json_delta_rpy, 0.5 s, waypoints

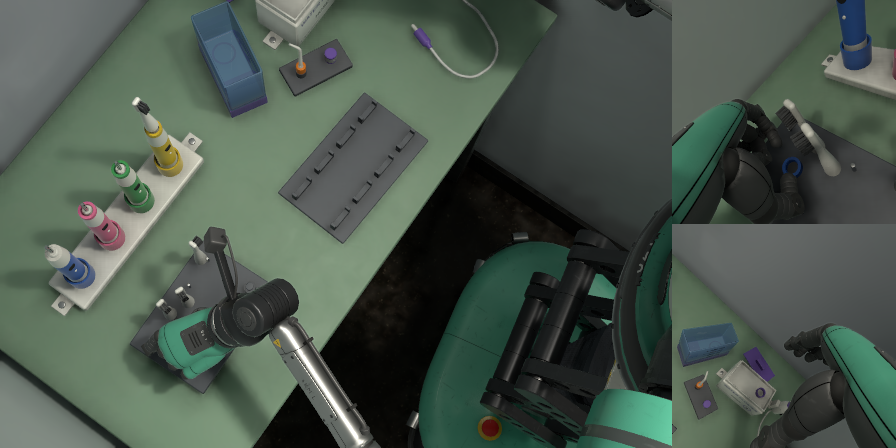R 575 -223 354, 0 0 -100, 100 0 0, 96, tips 15 -12 123, 21 106 124, 4 106 125, -13 107 122, -28 104 102. L 592 259 30, 17 -10 -98, -62 -79 -3, 18, tips 17 -24 107, 17 -70 107, 7 -44 74, -9 -40 66, -21 -39 59. Base. Camera 344 348 1309, 9 -24 -97, -91 -42 2

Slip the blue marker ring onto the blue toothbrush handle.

{"right": {"position": {"x": -0.6, "y": 0.0, "z": -0.4}, "rotation": {"roll": 0.0, "pitch": -0.1, "yaw": 0.0}}, "left": {"position": {"x": -0.1, "y": -0.2, "z": -22.4}, "rotation": {"roll": -0.3, "pitch": -0.1, "yaw": 0.0}, "grip": 0.19, "thumb": {"thumb_x": 0.0, "thumb_y": -0.1, "thumb_z": 0.0}, "index": {"index_x": -0.1, "index_y": 0.3, "index_z": 0.9}, "middle": {"middle_x": 0.0, "middle_y": 0.0, "middle_z": 0.1}, "ring": {"ring_x": -0.1, "ring_y": 0.0, "ring_z": 0.5}, "little": {"little_x": 0.6, "little_y": -0.1, "little_z": -0.8}}, "base": {"forward": 0.1, "left": -0.1, "turn_left": 0.0}}
